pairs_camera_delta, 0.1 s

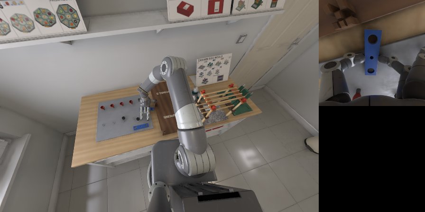R -125 27 1066, 0 56 83, -9 83 -55, 32, tips 0 -29 158, 30 125 157, 0 26 160, -30 125 157. Base. Head -5 57. Camera 923, 0 -54 -84

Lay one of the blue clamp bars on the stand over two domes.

position x=+0 y=+3 z=+2 rotation rx=-0.3 ry=+0.0 rz=+0.0 grip=-18 thumb thumb_x=+0 thumb_y=+11 thumb_z=-6 index index_x=+0 index_y=-5 index_z=+4 middle middle_x=+0 middle_y=-19 middle_z=-10 ring ring_x=+0 ring_y=-7 ring_z=+6 | base forward=+0 left=+0 turn_left=+0.0 | head pan=+0.1 tilt=+0.0
